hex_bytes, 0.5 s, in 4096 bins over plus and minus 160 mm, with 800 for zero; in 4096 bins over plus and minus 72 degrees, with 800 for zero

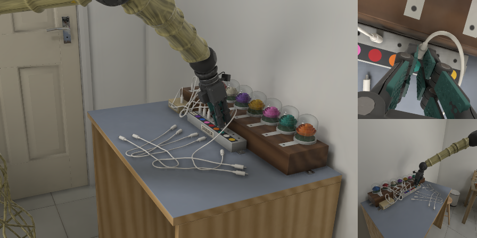R 155 510 1353, 33 93 16, 43 0 -90, 11. Base. Camera 591, 1 35 94, 100 -1 0

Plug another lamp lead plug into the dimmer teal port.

83C7FE9097FC80F7FEFFF800800800
